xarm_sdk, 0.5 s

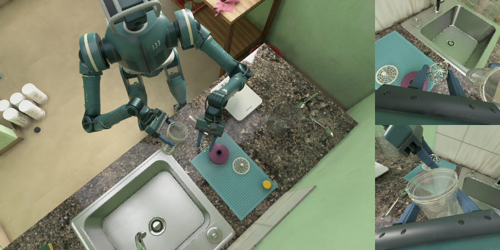R 495 33 1053, 65 59 -47, 76 -53 38, 78. L 573 142 1059, 59 -41 -70, -59 -81 -2, 44. Base. Camera 819 43 2074, -33 5 -94, 27 96 -4
right.set_servo_cartesian([495.3, 33.0, 1053.2, 141.0, -52.6, 87.8])
right.set_gripper_position(602)
left.set_servo_cartesian([573.3, 141.6, 1058.8, -178.5, -45.9, -37.0])
left.set_gripper_position(338)
base.move(0.0, 0.0, 0.0)

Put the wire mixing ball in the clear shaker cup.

right.set_servo_cartesian([495.4, 32.6, 1054.7, 130.9, -31.0, 94.8])
right.set_gripper_position(497)
left.set_servo_cartesian([477.7, 117.9, 1103.2, -179.5, -44.1, -59.8])
left.set_gripper_position(263)
